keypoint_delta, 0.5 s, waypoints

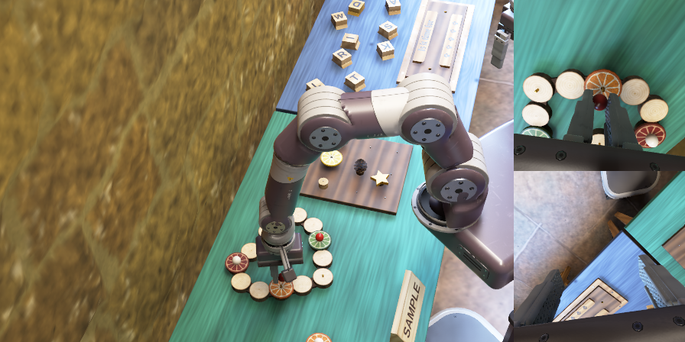R 525 1097 1293, 0 100 0, -83 0 -56, 94. L -35 1312 843, 1 100 0, -100 1 -4, 18. Base. Camera 1376, -5 75 66, 100 7 0

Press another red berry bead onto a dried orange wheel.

R501500501 L498510496515499498479500497 B500500500
